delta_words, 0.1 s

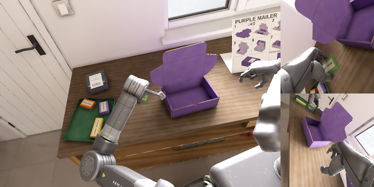R 417 624 538, -11 99 8, -83 -13 54, 33, tips 15 14 124, 15 80 125, 6 44 74, -10 40 66, -21 39 60. L -83 637 526, -25 97 8, -31 0 -95, 33, tips 15 -12 124, 15 -76 125, 7 -45 63, -10 -43 56, -22 -41 51. Base. Camera 770, -11 75 65, 99 14 0

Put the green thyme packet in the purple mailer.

R right 0 tipaway 0 close 1t500501501i500500500m500500500r500500500l500500500 L right 75 down 1 away 16 cw 16 close 15t501485498i501515498m500500501r500501500l500500500 B500500500
